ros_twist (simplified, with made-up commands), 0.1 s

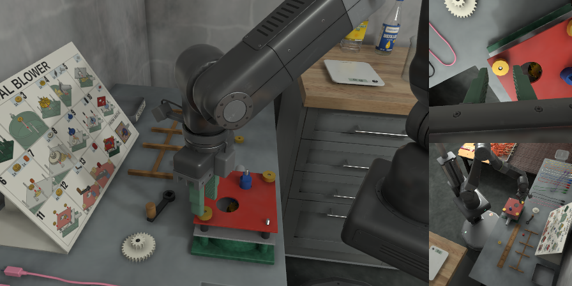R 379 330 124, 0 0 -100, 9 -100 0, 35. Base. Camera 145 662 514, 46 -70 -55, -82 -57 3

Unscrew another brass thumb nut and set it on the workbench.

twist: {linear: {x: -0.002, y: -0.003, z: -0.074}, angular: {x: 0.00, y: 0.00, z: 0.00}}
gripper: {position: 0.035}
cmd_vel: {linear: {x: 0.000, y: 0.000}, angular: {z: 0.00}}
